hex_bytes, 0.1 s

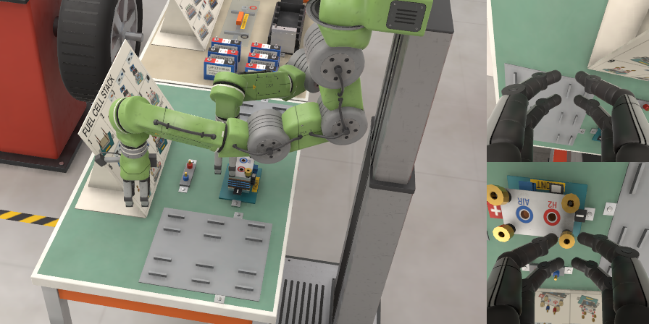R 12 1203 1296, 0 100 0, -3 0 -100, 24, tips 18 -20 147, 18 20 146, -18 12 144, -18 -13 145. L -197 1167 1141, 0 100 0, -5 0 100, 17, tips 18 17 147, 18 -16 147, -18 -16 147, -18 16 147. Base. Camera 1296, 3 67 74, 100 -5 0

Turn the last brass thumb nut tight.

80382480380A819563D0A80080080080080080080080F809800800800800800800800800800DD7800800800800800800800800800800800800800800800
